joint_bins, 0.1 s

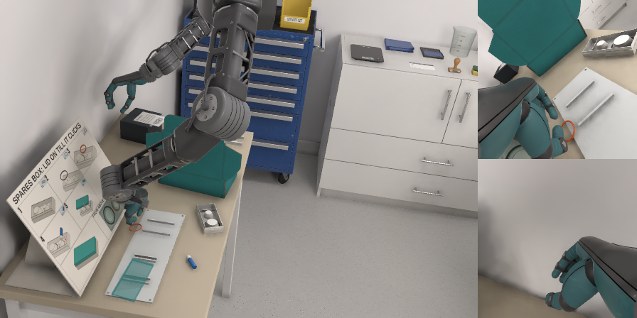R joints -23 39 -45 121 -44 -56 103, 315 -144 189, 30 23 -93, 91 -37 20, 26, tips 15 27 125, 21 67 125, 4 67 125, -13 68 121. L joints 12 48 -60 78 -84 54 60, 278 258 38, 6 -7 -100, 48 88 -3, 4, tips 17 -33 106, 18 -61 107, 6 -44 71, -10 -40 66. Torso joints 680. Base. Camera 333 1517 1017, -22 -83 -52, -97 21 9

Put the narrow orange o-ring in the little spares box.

128 128 128 128 128 128 128 69 128 128 128 128 128 128 128 128 128 128 128 128 119 132 132 133 132 113 132 17 128 128 128 128 128 128 128 128 129 128 128 128 128 128 128 128
